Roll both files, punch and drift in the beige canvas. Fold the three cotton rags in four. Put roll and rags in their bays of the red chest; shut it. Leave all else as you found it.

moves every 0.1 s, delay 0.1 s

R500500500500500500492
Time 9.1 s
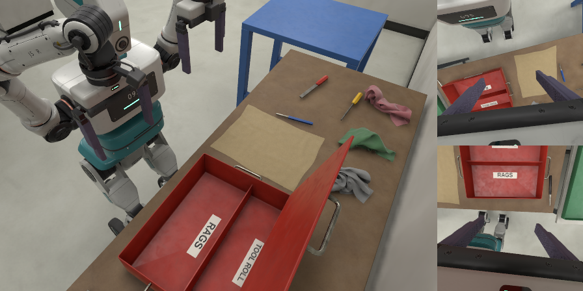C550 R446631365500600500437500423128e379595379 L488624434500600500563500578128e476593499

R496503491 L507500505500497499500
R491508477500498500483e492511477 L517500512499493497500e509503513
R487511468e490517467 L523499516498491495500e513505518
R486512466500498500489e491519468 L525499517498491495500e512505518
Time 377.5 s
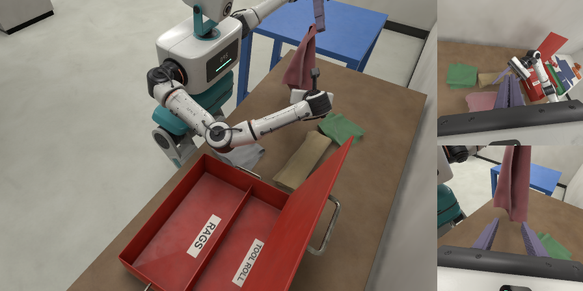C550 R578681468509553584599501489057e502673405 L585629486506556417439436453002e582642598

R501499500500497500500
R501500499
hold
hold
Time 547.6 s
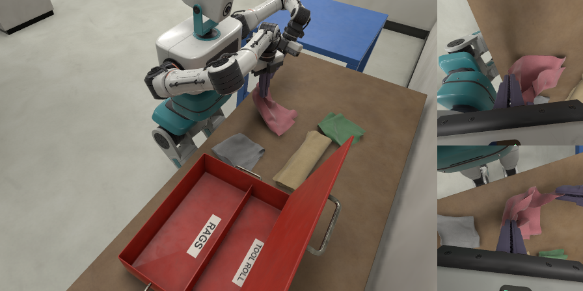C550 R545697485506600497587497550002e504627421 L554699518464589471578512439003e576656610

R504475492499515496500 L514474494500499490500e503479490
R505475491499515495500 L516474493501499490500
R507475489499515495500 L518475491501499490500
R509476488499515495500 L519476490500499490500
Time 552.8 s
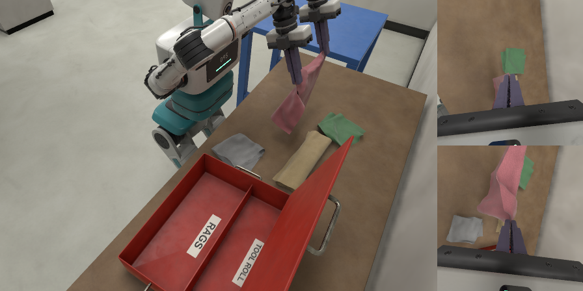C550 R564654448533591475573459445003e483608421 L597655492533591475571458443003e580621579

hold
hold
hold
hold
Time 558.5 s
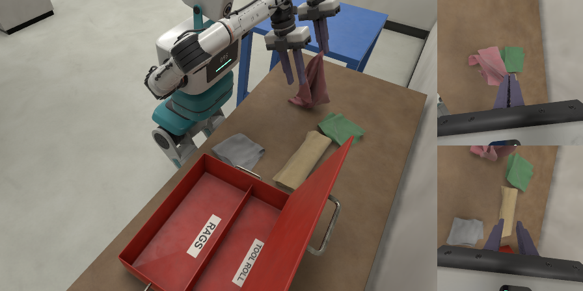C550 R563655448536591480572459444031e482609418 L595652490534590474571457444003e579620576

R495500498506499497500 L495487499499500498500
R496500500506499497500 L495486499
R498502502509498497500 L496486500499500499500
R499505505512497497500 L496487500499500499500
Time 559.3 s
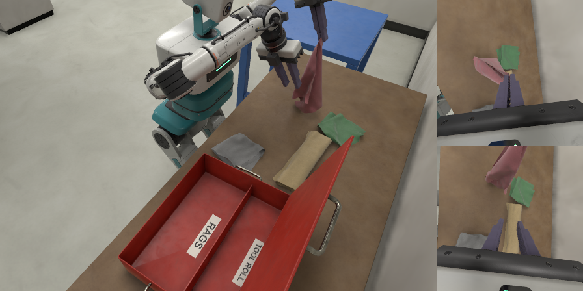C550 R561659451545589509572469438034e472618403 L591639490537589472569454445003e576614575

R499519509514497497500 L496484501499500499500
R499520508513497497504 L495484501
R499520508513497497500 L495485501500500498500
R499519508513497498500e490523486 L496486501499500498500
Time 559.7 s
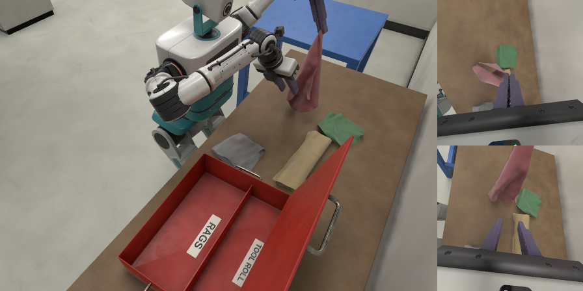C550 R561668455548583529574479436038e469628395 L589632491538588471569452445003e574612574

R499518508513497498500 L496488501
R500516508513497497500 L497489502499500499500
R500512506514497497500 L497490501
R499508504513497498500 L498492500499500499500
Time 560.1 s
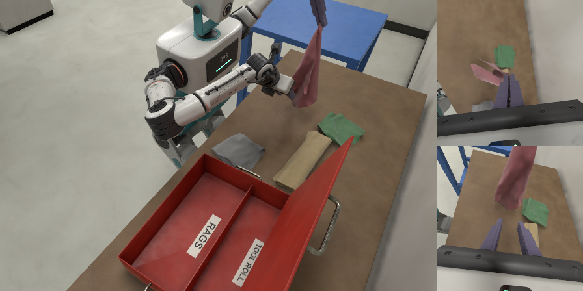C550 R561675458550573547576489436038e465639389 L587627491540587470568450446003e572610573

R499505503507498499500 L499495500
R500502502502499499500
hold
hold
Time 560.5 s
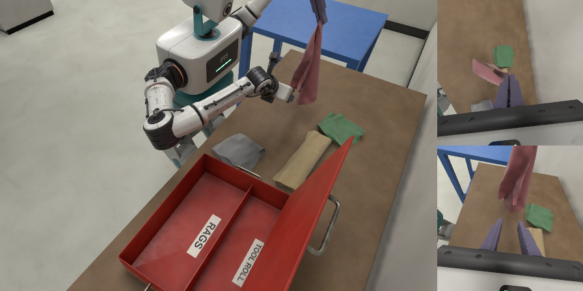C550 R560677459550567555578494438038e462646386 L587625491540586469567449446003e571609573

hold
hold
hold
hold
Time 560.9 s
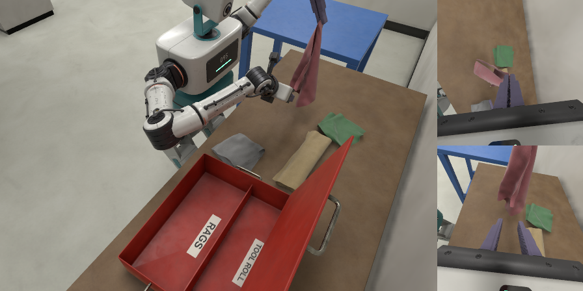C550 R560677459550567555578494438038e462646386 L587625491540586469567449446003e571609573

hold
hold
hold
hold
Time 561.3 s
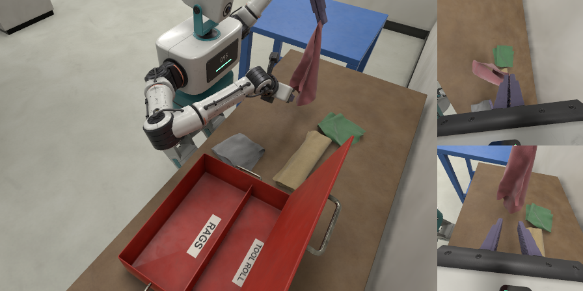C550 R560677459550567555578494438038e462646386 L587625491540586469567449446003e571609573

hold
hold
hold
hold
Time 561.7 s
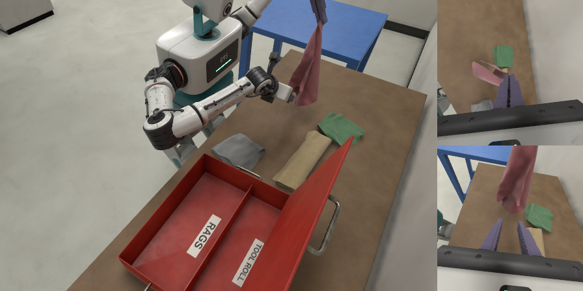C550 R560677459550567555578494438038e462646386 L587625491540586469567449446003e571609573

hold
hold
hold
hold
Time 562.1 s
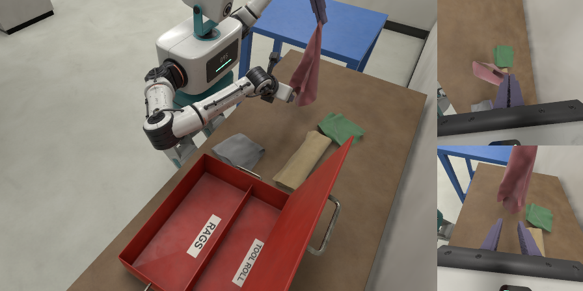C550 R560677459550567555578494438038e462646386 L587625491540586469567449446003e571609573

hold
hold
hold
hold
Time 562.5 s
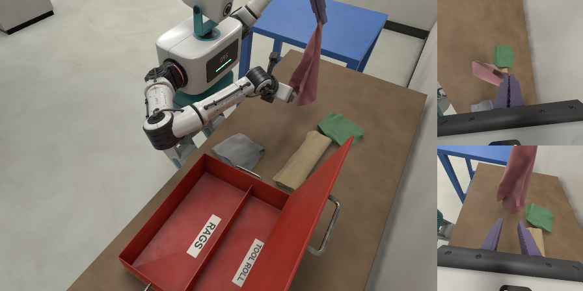C550 R560677459550567555578494438038e462646386 L587625491540586469567449446003e571609573

hold
hold
hold
hold
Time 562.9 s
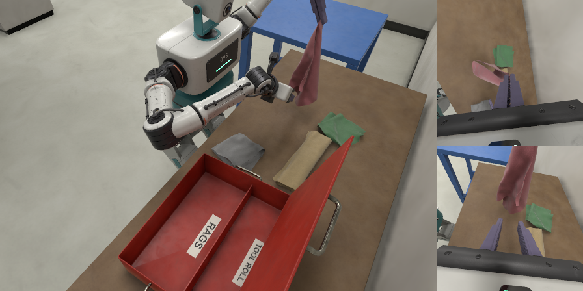C550 R560677459550567555578494438038e462646386 L587625491540586469567449446003e571609573

hold
hold
hold
hold
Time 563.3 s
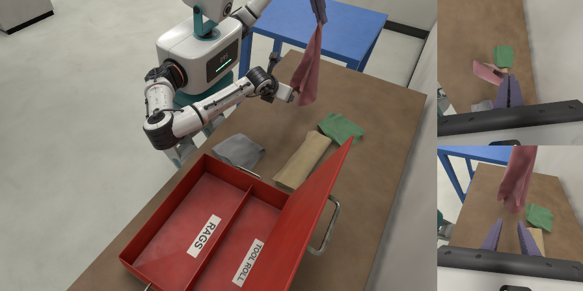C550 R560677459550567555578494438038e462646386 L587625491540586469567449446003e571609573

hold
hold
hold
hold
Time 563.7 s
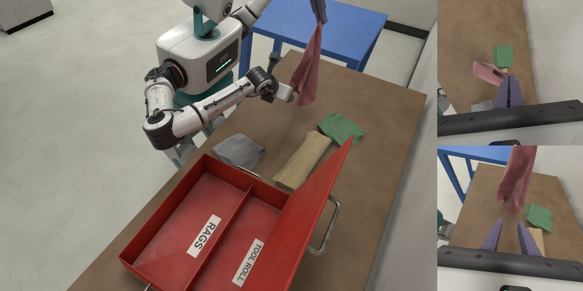C550 R560677459550567555578494438038e462646386 L587625491540586469567449446003e571609573

hold
hold
hold
hold
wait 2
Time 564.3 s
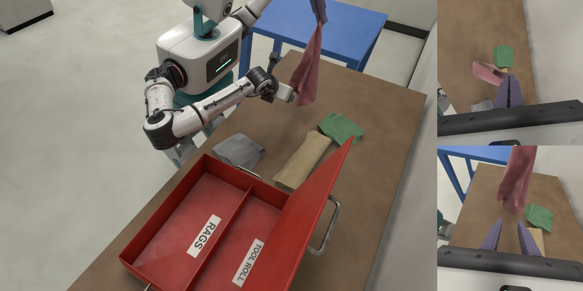C550 R560677459550567555578494438038e462646386 L587625491540586469567449446003e571609573

hold
hold
hold
hold
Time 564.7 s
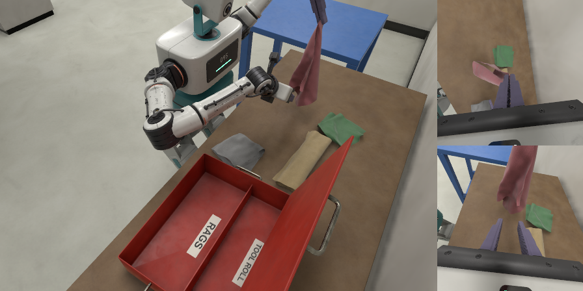C550 R560677459550567555578494438038e462646386 L587625491540586469567449446003e571609573

hold
hold
hold
hold
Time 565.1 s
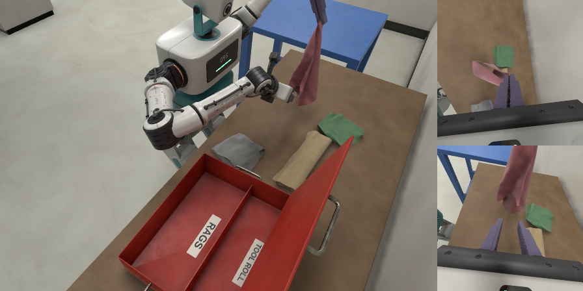C550 R560677459550567555578494438038e462646386 L587625491540586469567449446003e571609573

hold
R505500503504501497503
R510499507508502495500
R512500508510502494500
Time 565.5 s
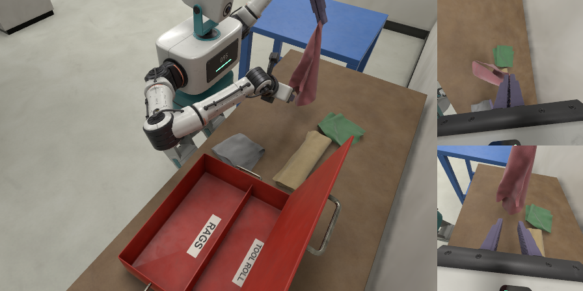C550 R561677460551565556577494437038e462647386 L587625491540586469567449446003e571609573

R513500509510502493505
R514500509509502493500e501512498
R515500510509502493500e504512499
R515501511510502493500e505515499
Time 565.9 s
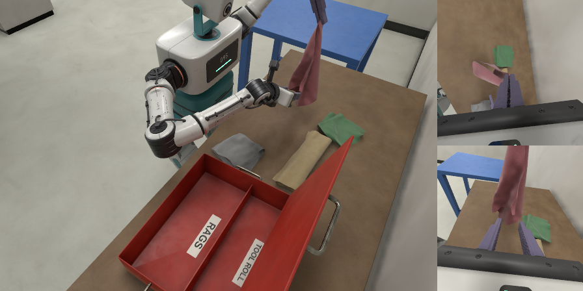C550 R567677464559551563575496434043e463653385 L586625491540586469567449446003e571609573

R514501511509502494500e507514500
R513503512505501496500e511506502
R513506513 L500500500
R513507514
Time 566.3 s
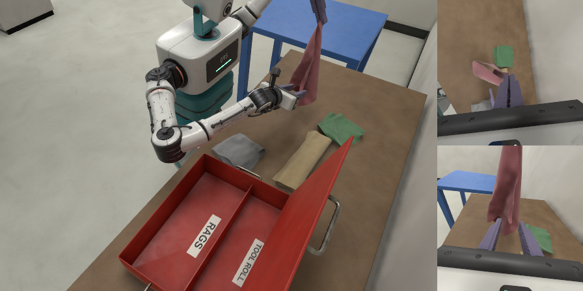C550 R573677468564539567573497432043e466658385 L587625491540586469567449446003e571609573

R513508514
R512507512
R509506509
R505503505
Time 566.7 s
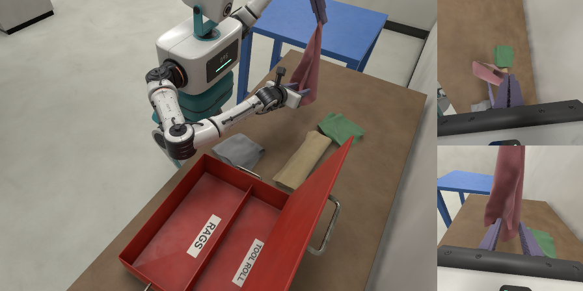C550 R579681475564538567573497432043e474658387 L587625491540586469567449446003e571609573

R501501502
hold
hold
R500500500500500500490
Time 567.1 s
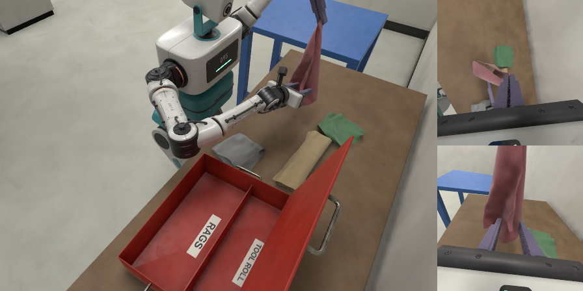C550 R580682476564538567573497432043e476657388 L586625491540586469567449446003e571609573

hold
hold
hold
hold
hold
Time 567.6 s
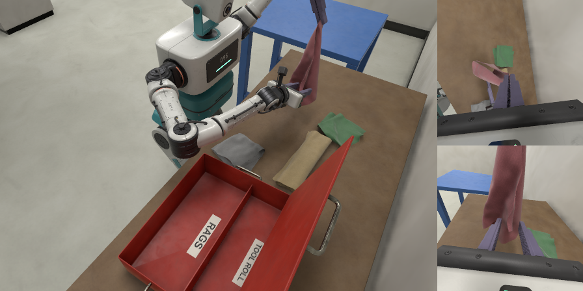C550 R580682476564538567573497432043e476657388 L587625491540586469567449446003e571609573

hold
hold
hold
hold
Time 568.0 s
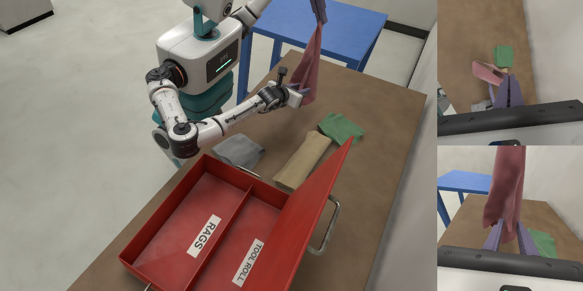C550 R580682476564538567573497432033e476657388 L587625491540586469567449446003e571609573

R500500500500500500489
hold
R500500500500500500489
hold
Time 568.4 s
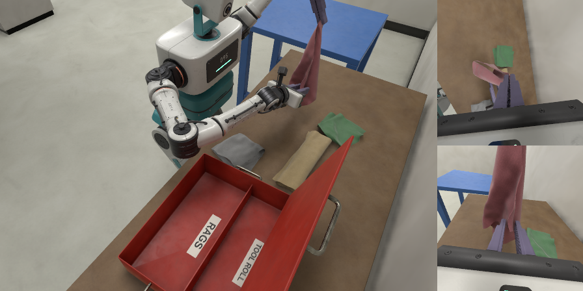C550 R580682476564538567573497432013e476657388 L587625491540586469567449446003e571609573

hold
hold
hold
hold
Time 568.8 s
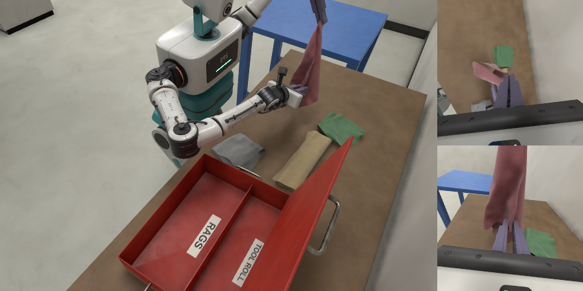C550 R580682476564538567573497432011e476657388 L587625491540586469567449446003e571609573

hold
hold
hold
hold
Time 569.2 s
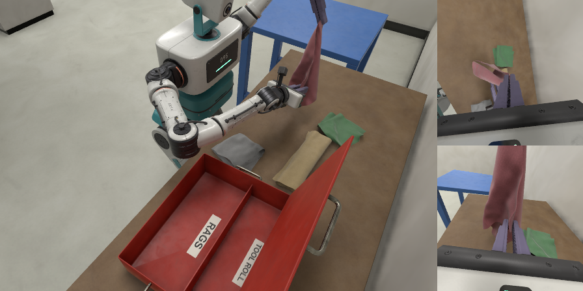C550 R580682476564538567573497432011e476657388 L587625491540586469567449446003e571609573

hold
hold
hold
hold
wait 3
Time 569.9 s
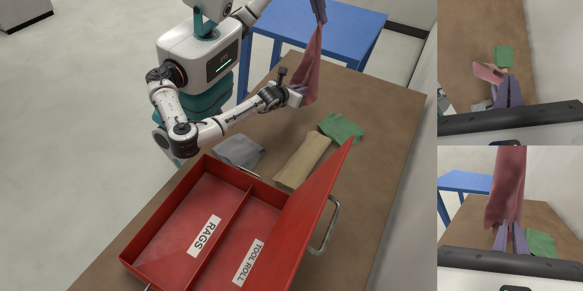C550 R580682476564538567573497432011e476657388 L587625491540586469567449446003e571609573

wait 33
R500500500500500500494
R500500500500500500494
R500500500500500500494
hold
hold
hold
hold
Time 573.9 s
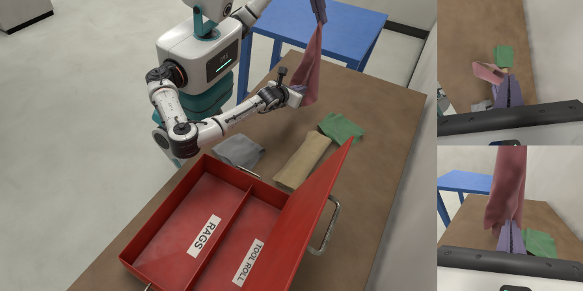C550 R580682476564538567573497432002e476657388 L587625491540586469567449446003e571609573

hold
hold
hold
hold
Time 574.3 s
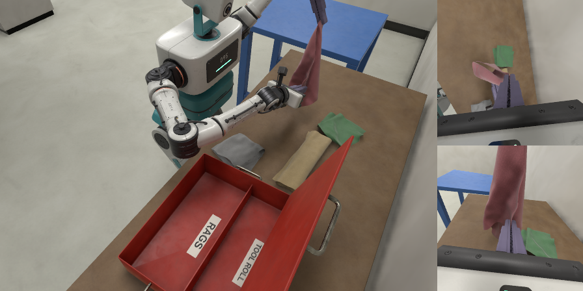C550 R580682476564538567573497432002e476657388 L587625491540586469567449446003e571609573

hold
hold
hold
hold
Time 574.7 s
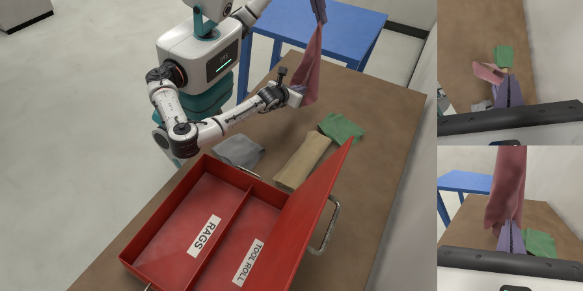C550 R580682476564538567573497432002e476657388 L587625491540586469567449446003e571609573

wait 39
R500500499
R498499496495502501500 L501502500
R495497492490503502500 L502505501
R492493487488503502500e490468503 L504508502501500500500e501502505
R489492483488503502500e486471502 L506511502
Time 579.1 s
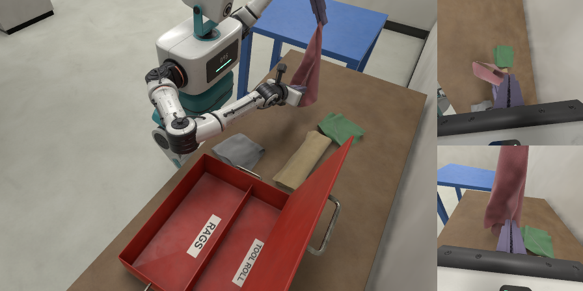C550 R580682475565542564572494431002e474651389 L587626491540586469567449446003e571610573

R487489481488503502500 L507514502500500501500
R487487479488504502500 L508516503
R488487481488504502500 L509515503
R489487483488503503500 L508514502501500500500
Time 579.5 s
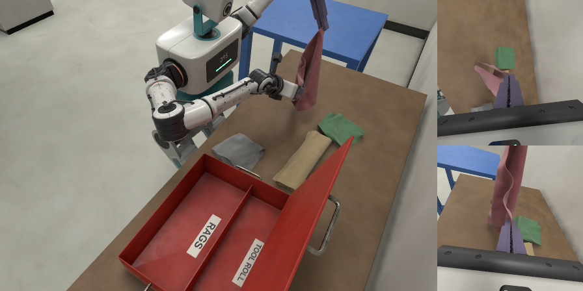C550 R574677466567556550568482429002e467640389 L590632492539587470568450446003e573612576

R491488485486503505500 L508514502
R493488486485503507500e502472514 L508515502
R494487487484503508500e505470517 L509516503500500501500
R494486487483503508500e507471519 L510516503
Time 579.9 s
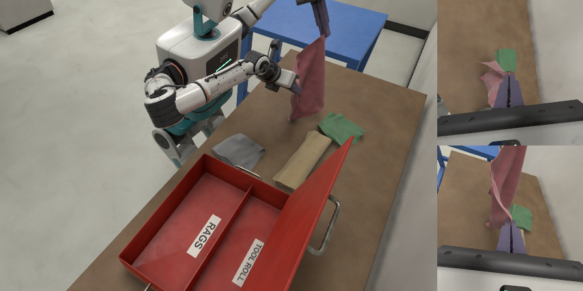C550 R570671459564569534566472430002e465630393 L594639493539587470568451445003e576616578

R494485486483504508500 L510517503
R494484486484504508500 L509517502
R495484487484503508500 L509516502
R495484487483503508500 L509516502
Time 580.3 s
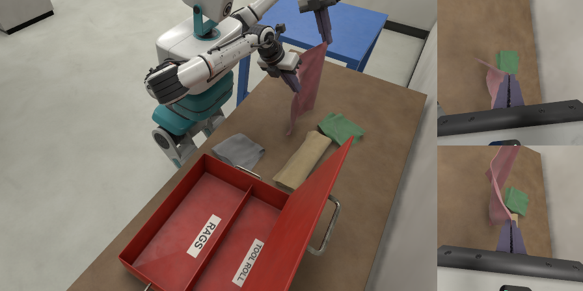C550 R567664453556582511567463435002e468618402 L598646494539587470568451445003e579620581

R496485488483504508500 L509515502501500501500e502506505
R496487489484504508500 L508513502
R496489489484503508500e511481529 L506510502
R496490491484503507500 L505509501
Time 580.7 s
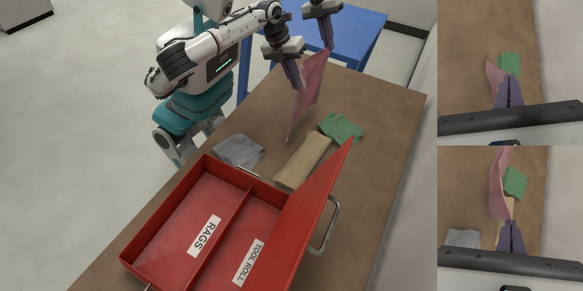C550 R565658448547588490568457441002e474609413 L601652495538588471569452445003e580623583

R498494495490502504500 L503505501
hold
hold
hold
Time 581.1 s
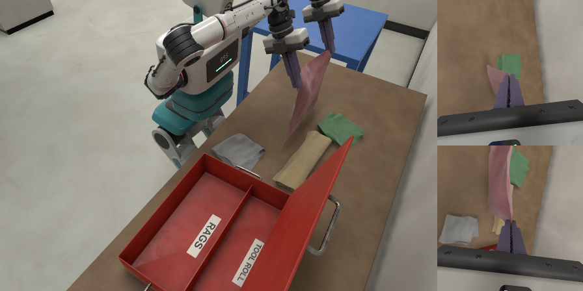C550 R564655445538588473570453447002e477605420 L603655496538588471569452445003e581625584

hold
hold
hold
hold
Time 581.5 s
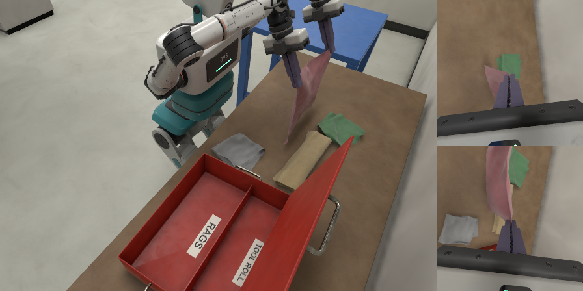C550 R564655445539588473570453447002e477605420 L603655496538588471569452445003e581625584

hold
hold
hold
hold
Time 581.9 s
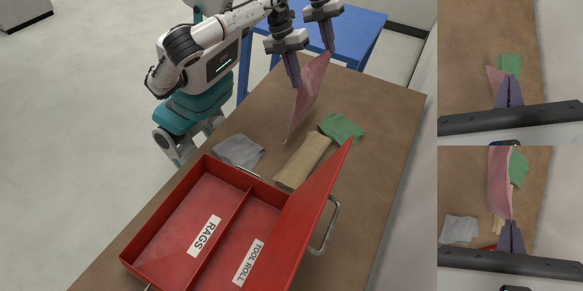C550 R564655445539588473570453446002e477605420 L603655495538588471569452445003e581625584

hold
hold
hold
hold
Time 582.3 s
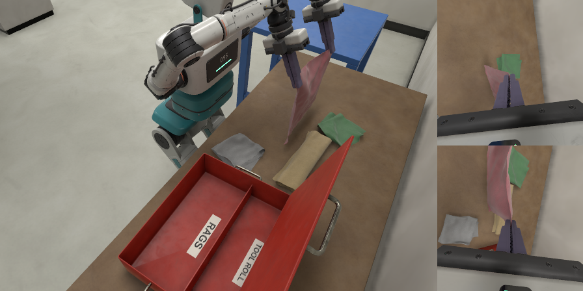C550 R564655445539588473570453446002e477605420 L603655495538588471569452445003e581625584

hold
hold
hold
hold
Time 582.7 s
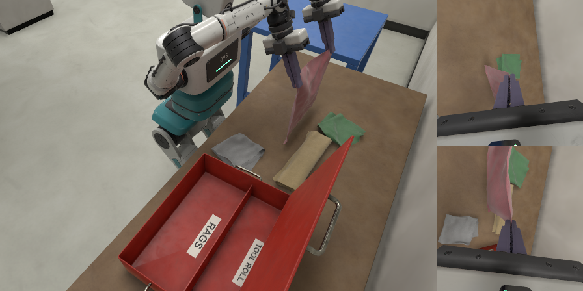C550 R564655445539588473570453446002e477605420 L603655495538588471569452445003e581625584

hold
R504503496499501499500 L505502498499500499500
R508507493498501498500 L510505496
R509510492498501499500 L512507496499500498500
R507510493498501499500 L510508497499500498500
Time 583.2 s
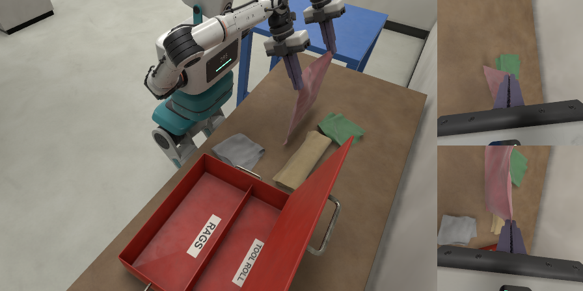C550 R566656443540587472569451447002e477605420 L605656495539587471568451445003e581626584

R503512498 L505510500
R500513502500500500500 L501513503
R498514504501500501500 L498514505500500501500
R496513505501500501500 L496514506
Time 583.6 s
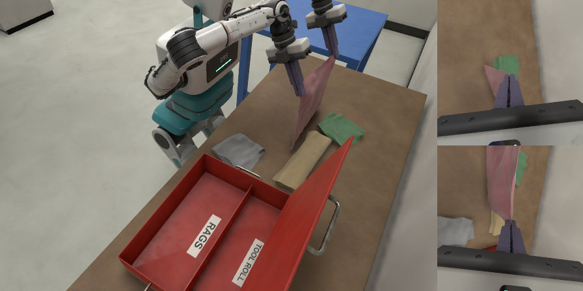C550 R567662442540587470568450447002e479607419 L608661494540586470567450446003e582628585

R494511506502500501500 L494512506501500502500
R491508507502500502500e498498501 L491509507502500502500
R488507509502500503500 L488506509502500503500
R486506511502500503500 L486506511502500503500e496499507
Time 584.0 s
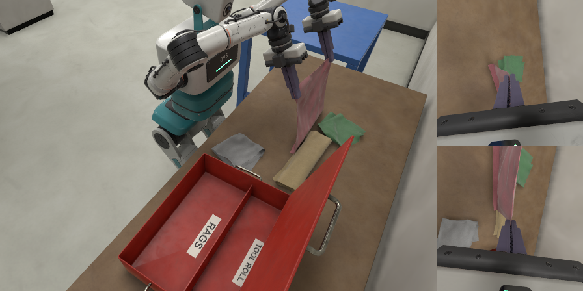C550 R565667445538588472569453446002e479607419 L605666497538588471569452445003e582631588

R485507512502500503500 L485506511502500502500
R484507511502500503500 L484507511502500502500
R484509511502500503500 L484509512502500503500
R484510512502500503500 L484511511503500504500
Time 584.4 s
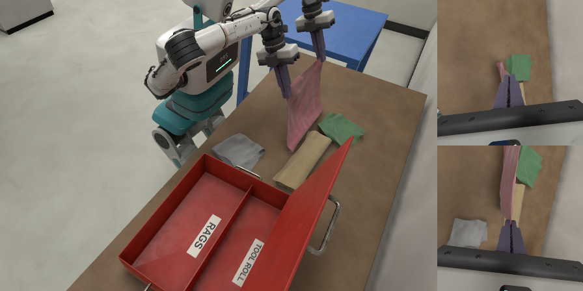C550 R558670450534590474571457444002e478607418 L599669502535590473570456444003e581631591

R483512512502500503500 L483512511503500504500
R482513511502500503500e497498500 L482513512502500503500
R482514512503500503500e497498500 L483514512502500503500
R483514512503500504500 L483514512503500504500
